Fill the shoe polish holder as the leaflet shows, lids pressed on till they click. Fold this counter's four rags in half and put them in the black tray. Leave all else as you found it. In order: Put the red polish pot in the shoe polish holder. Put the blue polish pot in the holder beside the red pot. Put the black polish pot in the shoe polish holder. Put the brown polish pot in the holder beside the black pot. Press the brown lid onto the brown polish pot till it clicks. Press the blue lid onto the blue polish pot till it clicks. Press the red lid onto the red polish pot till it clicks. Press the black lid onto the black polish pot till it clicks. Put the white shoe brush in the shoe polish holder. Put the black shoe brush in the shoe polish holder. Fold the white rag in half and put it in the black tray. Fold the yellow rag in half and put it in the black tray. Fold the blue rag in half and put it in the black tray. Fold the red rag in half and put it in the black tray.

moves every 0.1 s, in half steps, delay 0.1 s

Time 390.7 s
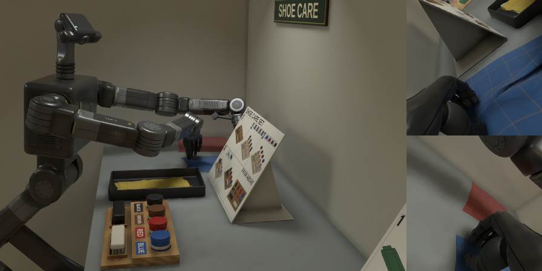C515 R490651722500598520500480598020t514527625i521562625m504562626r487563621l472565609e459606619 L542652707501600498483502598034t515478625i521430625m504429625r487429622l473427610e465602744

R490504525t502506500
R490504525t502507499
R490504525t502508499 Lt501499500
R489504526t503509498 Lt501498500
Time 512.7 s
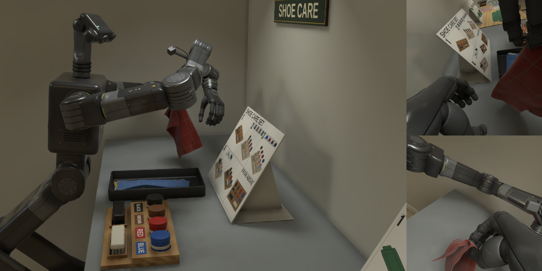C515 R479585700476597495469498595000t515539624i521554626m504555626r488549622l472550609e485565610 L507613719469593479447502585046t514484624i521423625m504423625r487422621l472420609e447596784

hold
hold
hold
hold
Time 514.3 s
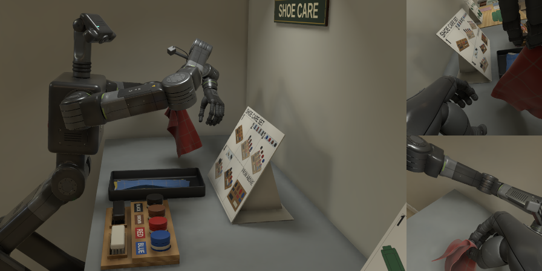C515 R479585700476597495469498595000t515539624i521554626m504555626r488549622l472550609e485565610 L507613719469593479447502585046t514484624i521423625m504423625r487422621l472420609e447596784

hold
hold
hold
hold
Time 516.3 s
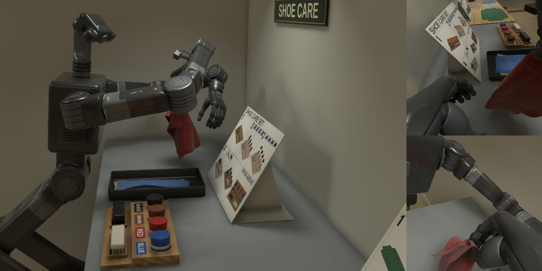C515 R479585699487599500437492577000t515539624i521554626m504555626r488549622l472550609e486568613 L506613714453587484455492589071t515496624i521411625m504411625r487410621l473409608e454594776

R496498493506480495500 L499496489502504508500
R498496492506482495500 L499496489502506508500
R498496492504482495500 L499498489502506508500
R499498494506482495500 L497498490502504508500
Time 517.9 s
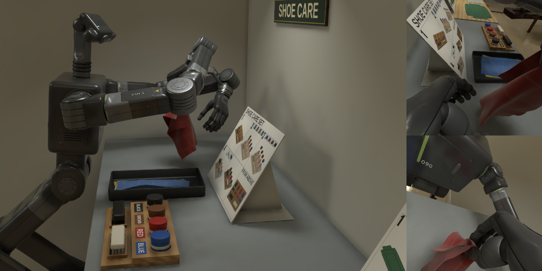C515 R479585696498599512406494535000t515539624i521554626m504555626r488549622l472550609e486571619 L505612708432573494470480593071t515496624i521411625m504411625r487410621l473409608e463593763

R498498492504482495500 L497498490502506508500e512490480
R499498494506482495500e498488501 L497498490502504508500
R499498494506482495500 L498496492502504508500
R497498495505486497500e498490496 L498498492
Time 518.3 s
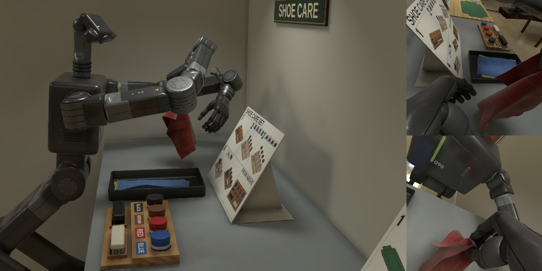C515 R480585696500599516403497523000t515539624i521554626m504555626r488549622l472550609e486570619 L505612707428570497475477594071t515496624i521411625m504411625r487410621l473409608e465591760

R497498495502492499500 L499498494500502504500
hold
L496498497
R497498499
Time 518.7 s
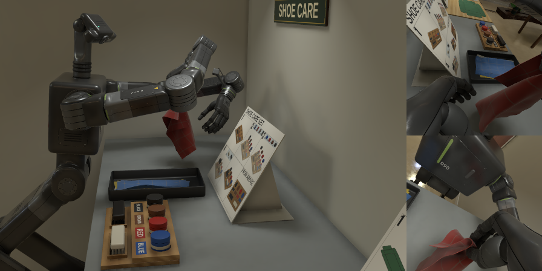C515 R480585695500599517402497518000t515539624i521554626m504555626r488549622l472550609e486568619 L505612706426567498476477594071t515496624i521411625m504411625r487410621l473409608e466591758

hold
hold
hold
hold
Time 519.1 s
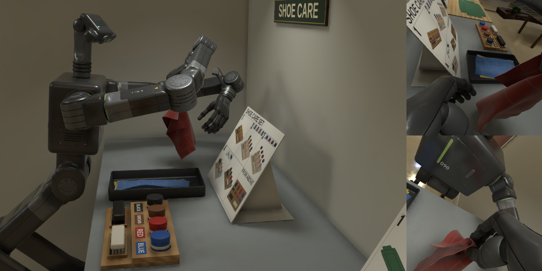C515 R480585695500599517402497518000t515539624i521554626m504555626r488549622l472550609e486568619 L504612706426568498477477594071t515496624i521411625m504411625r487410621l473409608e466591758

hold
hold
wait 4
L494496497499500498500t500497500i500502500r500502500l500501501
L490496494496500497500m500502500
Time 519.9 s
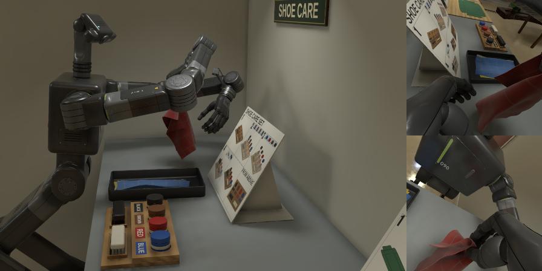C515 R480585695500599517402497518000t515539624i521554626m504555626r488549622l472550609e486568619 L504612706426568498476477594071t515496624i521411625m504411625r487410621l473409608e466591758

L484494490491500496500
L478494489487500496500
L473492487484502495500
L473494487483500493500t500498500i500502500m500502500r500502500l500502500
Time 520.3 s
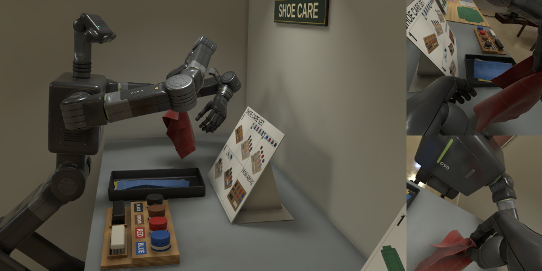C515 R479585695500599517402497518000t515539624i521554626m504555626r488549622l472550609e486568619 L501612704428569494476484596066t515494624i521412625m504413625r487412621l473410609e465593761

L472494485483500493500t500494500i500504500m500501500
L471496488484500495500t500499500i500502500m500502500
L469500489
L470504491
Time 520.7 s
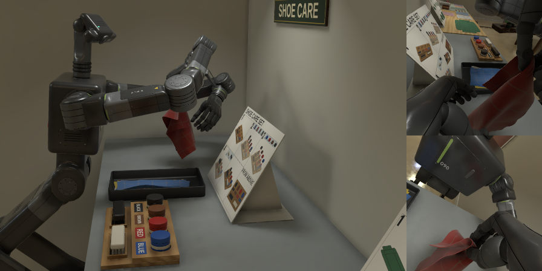C515 R479585695500599517402497518000t515539624i521554626m504555626r488549622l472550609e486568619 L496611702431571487476495597061t515490624i521415625m504414625r487414621l473412609e461598766

L471506492
L472506494500500500500
L479504495
L487504496
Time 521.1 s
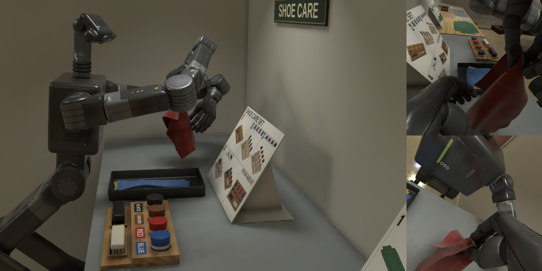C515 R480585695500599517402497518000t515539624i521554626m504555626r488549622l472550609e486568619 L491613701431571486476496597062t515492624i521415625m504415625r487414622l473412609e458601769

hold
L495500498
hold
Lt500497500i500502500r500503500l500503500
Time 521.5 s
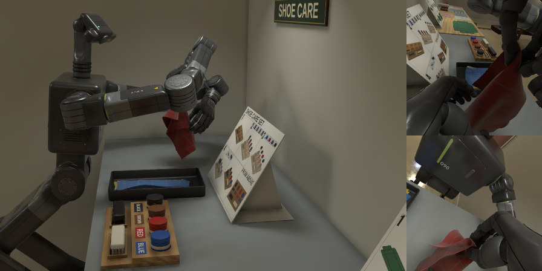C515 R480585695500599517402497518000t515539624i521554626m504555626r488549622l472550609e486568619 L490613701431571486476496597062t515492624i521415625m504415625r487414622l473412609e457602770

Lt501490500i500505500m500502500
Lt500497500i500502500m500501500
Lt501491500i500505500m500504500r500501500
Lt500500501i500502500m500502500r500502500l500503500
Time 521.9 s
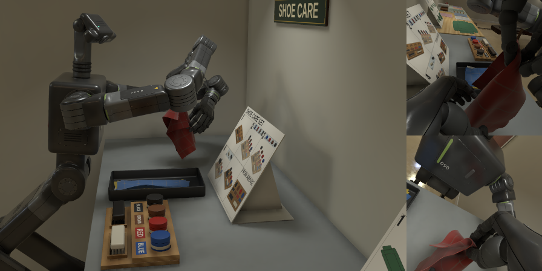C515 R479585695500599517402497518000t515539624i521554626m504555626r488549622l472550609e486568619 L490613701431571486476496597053t515486624i521419625m504417625r487417622l473415609e457602770

Lt500498500m500501500r500504500
Lt500489499i500506500m500503500r500508500l500507500
Lt500499500i500503500m500505500r500504500l500504500
Lt500501500r500502500
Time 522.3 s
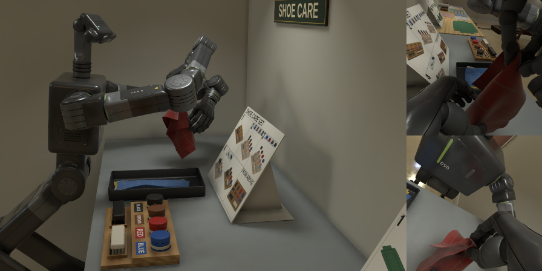C515 R479585695500599517402497518000t515539624i521554626m504555626r488549622l472550609e486568619 L490613701431571486476496597043t515479624i521423625m504419625r487422622l473421609e457602770

Lt500496500i500503500m500502500r500504500l500504500
Lt501485497i500507499m500502499
Lt502475494i499513498m500505499r500504500
Lt499505500i500500501m500504500r500501500l500500501
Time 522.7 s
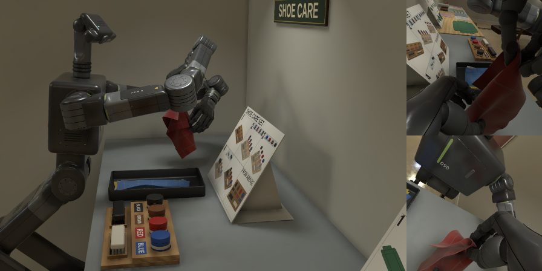C515 R479585695500599517402497518000t515539624i521554626m504555626r488549622l472550609e486568619 L490613701431571486476496597030t516471623i521429624m504423625r487426622l473425609e457602770

Lt499501501i500501500r500504500l500504500
Lt500496500i500504500m500504500r500505500l500506500
Lt500506501i500499500m500502500r500501500l500501500
Lt500508502i500498501m500503501r500501500l500499500
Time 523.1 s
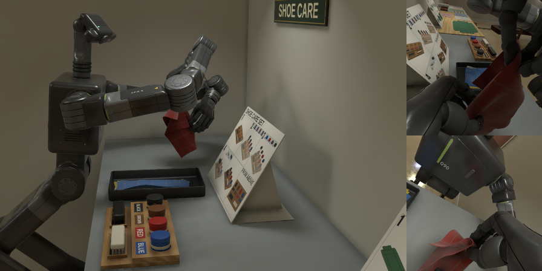C515 R480585695500599517402497518000t515539624i521554626m504555626r488549622l472550609e486568619 L490613701431571486476496597020t516466622i521434624m504429625r487431622l472429609e457602770

Lt500501501i500500501m500501500r500504500l500504500
Lt500503501i500499500m500502500r500501500l500501500
Lr500499500
hold
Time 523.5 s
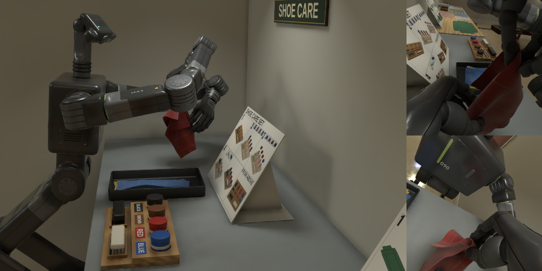C515 R480585695500599517402497518000t515539624i521554626m504555626r488549622l472550609e486568619 L490613701431571486476496597027t516472624i521432625m504431625r487432622l472430609e457602770

hold
Ll500499500
hold
hold
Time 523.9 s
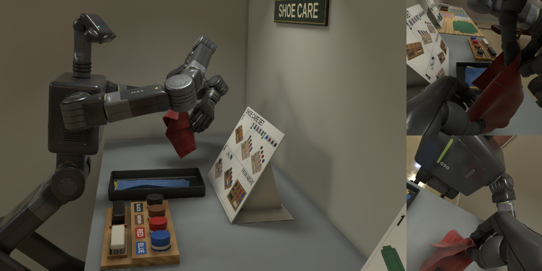C515 R480585695500599517402497518000t515539624i521554626m504555626r488549622l472550609e486568619 L490613701431571486476496597030t515475625i521430625m504431625r487430622l472429609e457602770

hold
hold
hold
hold
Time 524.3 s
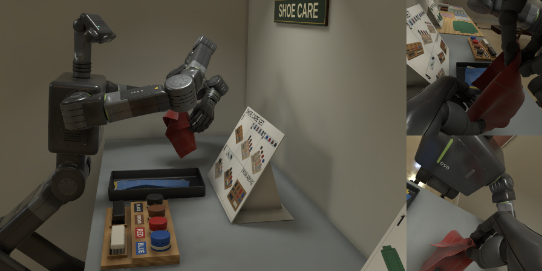C515 R480585695500599517402497518000t515539624i521554626m504555626r488549622l472550609e486568619 L490613701431571486476496597030t515475625i521430625m504431625r487430622l472428609e457602770

hold
hold
hold
hold
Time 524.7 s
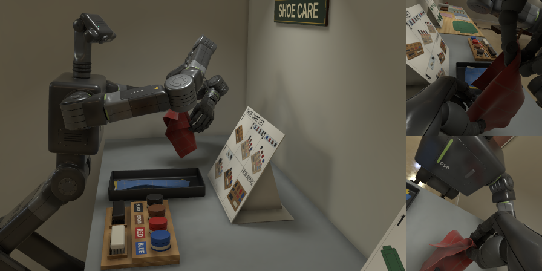C515 R479585695500599517402497518000t515539624i521554626m504555626r488549622l472550609e486568619 L490613701431571486476496597030t515475625i521430625m504431625r487430622l472428609e457602770

hold
L499498498t500499500r500501500l500501500
L501500497t500497500i500504500m500504500r500504500l500504500
L502502499e500494500
L502504499t500495500m500505500r500504500l500505500
Lt500499500m499500500r500503500
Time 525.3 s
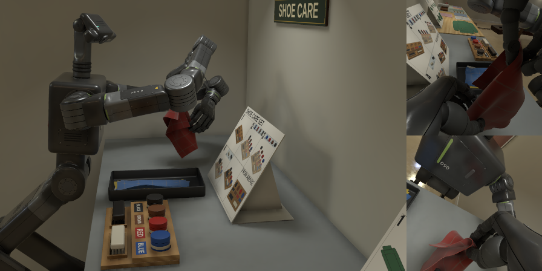C515 R480585695500599517402497518000t515539624i521554626m504555626r488549622l472550609e486568619 L491614701431571486476496597024t515473625i521434625m505435625r487434622l472432609e457601770

L499502498t500490497i500504499m500502499r500505500l500505500
L499502498t502478492i500511497m500505498
L501504497t503468487i499516495m500509497
L501502497t503474488i499514495m500508497
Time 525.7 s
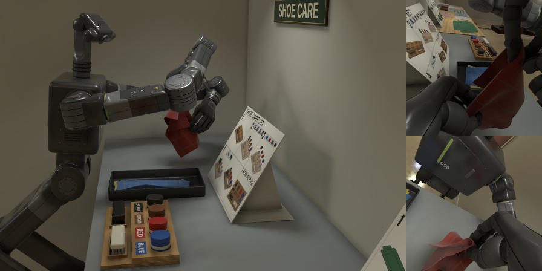C515 R479585695500599517402497518000t515539624i521554626m504555626r488549622l472550609e486568619 L491615701431571486476496597002t516457620i521441623m504439624r487439622l472437609e457601770

L502502499t502483492m500506498r500502500l500502500
L500500500t502487494i500511497m500504499r500503500l500503500
Lt501491497i500509498m500503500r500503500l500503500
Lt501495498i500507498m500502500r500503500l500503500
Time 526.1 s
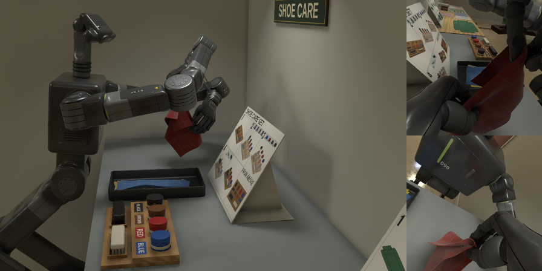C515 R480585695500599517402497518000t515539624i521554626m504555626r488549622l472550609e486568619 L491615701431571486476496597000t516454620i520440624m504442623r487441622l472439609e457601770

Lt500499500i500505499m500502500r500503500
Lt500502501i500504499m500501500l501502500
Lt500503502i500503500
hold
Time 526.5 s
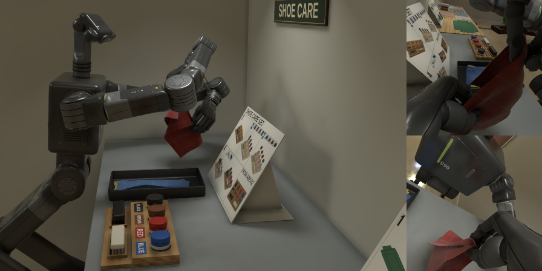C515 R480585695500599517402497518000t515539624i521554626m504555626r488549622l472550609e486568619 L491615701431571486476496597000t516456621i521441624m504442624r487445622l472442609e457601770

Lt499502501i500501500m500500501r500501500l500501500
Lm500501501
Lt499500500i500501500r500501500l500501500
Lt500501500r500501500l500501500
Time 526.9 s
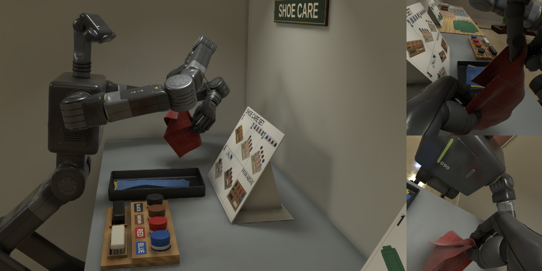C515 R480585695500599517402497518000t515539624i521554626m504555626r488549622l472550609e486568619 L491615701431571486476496597001t515459623i520443625m504443625r487445622l473443609e457601770

Lt500502501i501500500r500501500l500501500
Ll500501500
Lt500502501i500499500
Lr500501500
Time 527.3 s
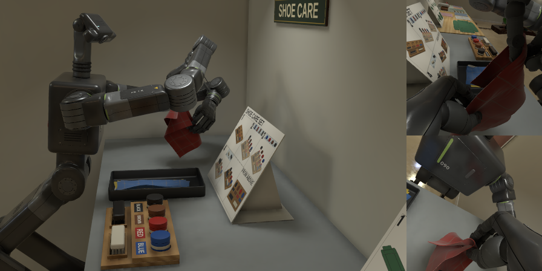C515 R479585695500599517402497518000t515539624i521554626m504555626r488549622l472550609e486568619 L491615701431571486476496597003t515461624i521443625m504443625r487446622l472445609e457601770

Lt500501500l500501500
hold
Lt500501500
hold
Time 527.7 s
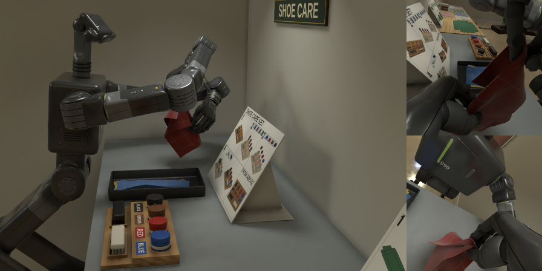C515 R480585695500599517402497518000t515539624i521554626m504555626r488549622l472550609e486568619 L491615701431571486476496597004t515462624i521442625m504443625r487447622l472445609e457601770

Lm500499500
hold
hold
hold
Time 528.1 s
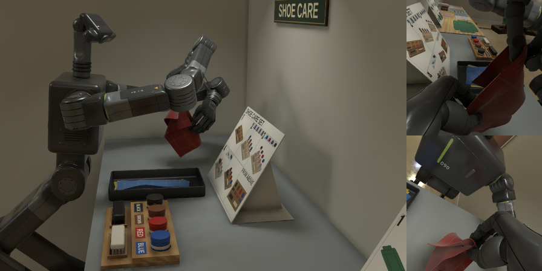C515 R479585695500599517402497518000t515539624i521554626m504555626r488549622l472550609e486568619 L491615701431571486476496597005t515462624i521442625m504443625r487447622l472446609e457601770

hold
hold
hold
hold
hold
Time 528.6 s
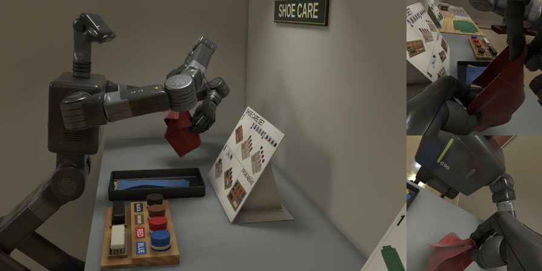C515 R480585695500599517402497518000t515539624i521554626m504555626r488549622l472550609e486568619 L491615701431571486476496597005t515462624i521442625m504443625r487447622l472446609e457601770

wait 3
Lt500499500m500501500
Lt501492498i500504499m500503499
Lt502484494i500508497m500505498
Lt502480492i500510497m500505498
Lt502484493
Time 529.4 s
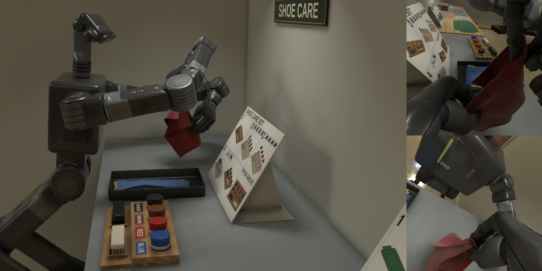C515 R480585695500599517402497518000t515539624i521554626m504555626r488549622l472550609e486568619 L491615701431571486476496597000t516458623i521444624m504445624r487447622l472446609e457601770

Lt501485494i499508497
Lt501488495i499508497r500501500l500501500
R496500497502502499500 L497498499501500497500t501490496i499507497m501503499
R493500499500506500500 L498498501500500496500t501492497i500507498m501502499
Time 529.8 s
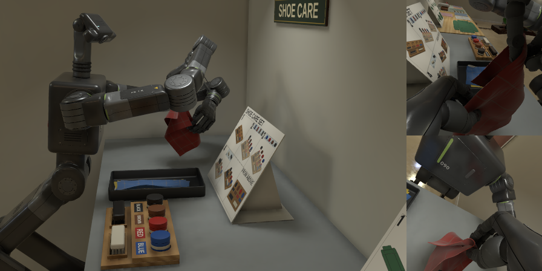C515 R479585695500599517402497518000t515539624i521554626m504555626r488549622l472550609e486568619 L491615701431571486476496597000t516457622i521443625m504445624r487448622l472446609e457601770

R490504498498512501500 L499496503501498493500t501493498i500506498
R486506498498516501500 L500494504503498489500t500494498
R483508498498520501500 L501494506504498487500
R481508498499522503500 L501494506503500485500t500495498i499505498m500502499
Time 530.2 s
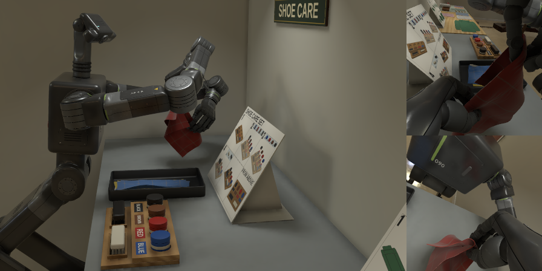C515 R478586695501599516403497526000t515539624i521554626m504555626r488549622l472550609e486569617 L492615702435575487475496597000t516457623i522443625m504445624r487448622l472446609e457601771

R484510499497522504500 L501494506502500486500t500496499m500501500
R484512499497522504500 L501494506503500485500t500497499
R484512499496522502500 L498496505504498487500
R483512498496522502500 L498494505504498487500i500504499
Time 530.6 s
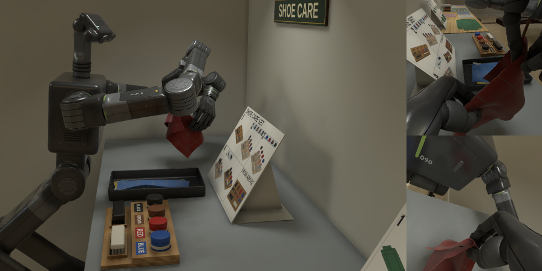C515 R475589696501599514408496540000t515539624i521554626m504555626r488549622l472550609e486570613 L493615704443581488475497597000t516457623i521443625m504444625r487448622l472446609e455600773

R484510499499522503500 L498494505503498487500t500497499
R484512499499522503500 L499494503502500486500
R484512499497522504500 L499494503503500485500t500498499
R484514499496520502500 L499494503503500485500
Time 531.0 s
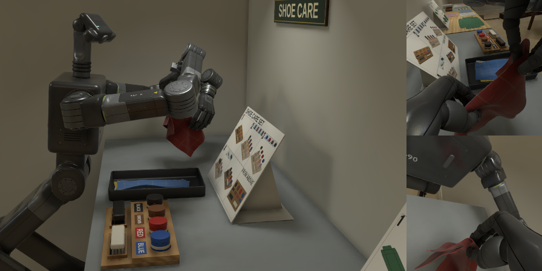C515 R472592696502599512416495553000t515539624i521554626m504555626r488549622l472550609e486571609 L493614705451586489474497596000t516457623i521443625m504445625r487448622l472446609e454599776

R486514498498522501500e497492477 L497492504504498487500i500503499
R484514499498522501500e497494477 L497494504503498487500
R486512498497522504500 L496492502503498485500
R484514499497522504500 L496494502502500483500
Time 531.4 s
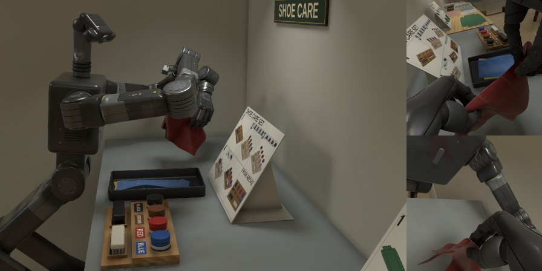C515 R469595696502599510424495565000t514539624i521554626m504555626r488549622l472550609e486570605 L493614706459591490472498596000t516458623i521443625m504445625r487448622l472446609e452598778

R486516498497522504500 L496494500504500482500
R486516498498522501500 L496494500504498482500
R486516498498522501500 L496494500504498482500
R486516498498520501500 L494494501502498483500
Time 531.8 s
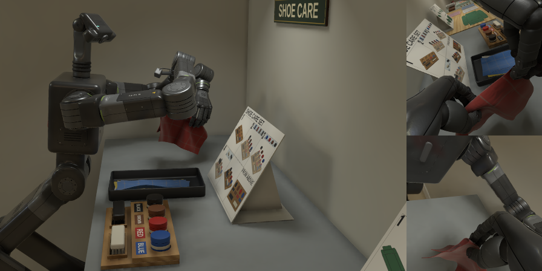C515 R467598696502600507436495577000t514539624i521554626m504555626r488549622l472550609e485571601 L493613707472596493471499596000t516458623i521443625m504445625r487448622l472446609e449597781

R486518498497522504500 L493494499503500485500
R487520500497522504500 L494496497503498485500
R487518500497522504500 L494496497504498482500
R487520500496522502500e496486488 L492496497504498482500e487494514
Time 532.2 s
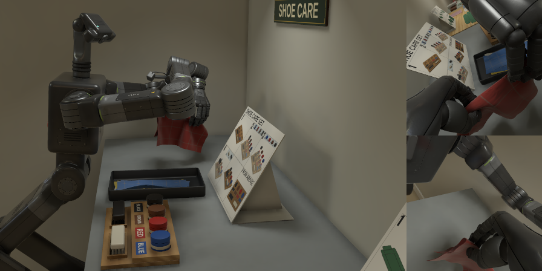C515 R465602696501600506447496585000t514539624i521554626m504555626r488549622l472550609e485570599 L493613707481598494470500596000t516458623i521443625m504445625r487448622l472446609e448596783

R486520498498522501500 L490496498504500482500
R486520498498522501500 L489496497502500483500
R487520497499520503500 L491498496502498483500
R490518498497518504500 L491498496503498485500
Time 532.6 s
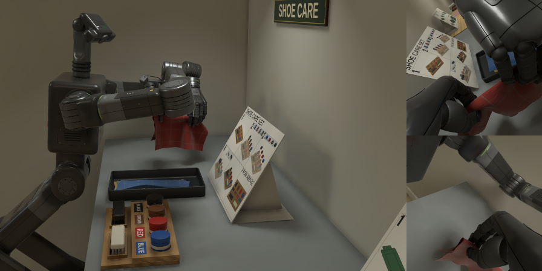C515 R462606696500600504460497592000t514539624i521554626m504555626r488549622l472550609e484568597 L492612707493600496470501595000t516458623i521443625m504445625r487448622l472446609e445596785

R493514499498514501500 L494498497503498489500
R493510499498510501500 L494498497503500492500
R495504498500506500500 L496498497
hold
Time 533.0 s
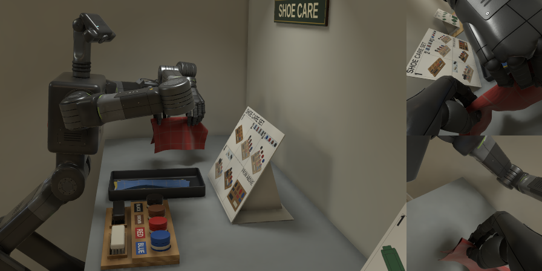C515 R461609696499600503468497595000t514539624i521554626m504555626r488549622l472550609e484567597 L491613706500600498469502595000t516458623i521443625m504445625r487448622l472446609e443596787

hold
hold
hold
hold
